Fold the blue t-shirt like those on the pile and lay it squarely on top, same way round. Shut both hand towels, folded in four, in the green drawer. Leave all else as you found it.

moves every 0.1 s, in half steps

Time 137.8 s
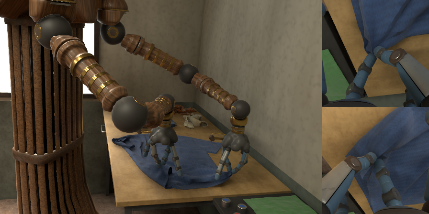C514 R505646564500600500575500566000t500490682i615500677m500508683r378500675e474560465 L585648563500600500428500569000t500509681i616500677m500490680r375500674e534555652

hold
L499498502
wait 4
R496500499 L500498500
R492500497 L503498502e504494491
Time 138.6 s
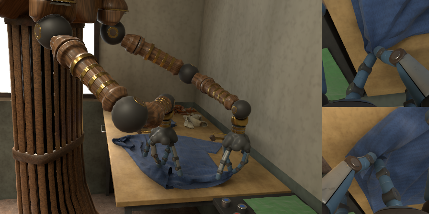C514 R505646563500600500575500566000t500490682i615500677m500508683r378500675e474560465 L586648564500600500428500569000t500509681i616500677m500490680r375500674e534555652

R492498497 L503498502
R492498497 L503496502
R493498500 L503498502
R493500500 L505498503
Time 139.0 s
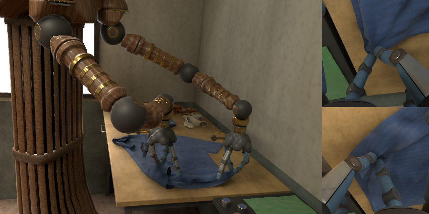C514 R503646563500600500575500566000t500490682i615500677m500508683r378500675e473561465 L587647564500600500428500569000t500509681i616500677m500490680r375500674e534554651

R492500497 L503498502
R492498497 L503498502
R492498497 L503498502
R492500497 L503498502
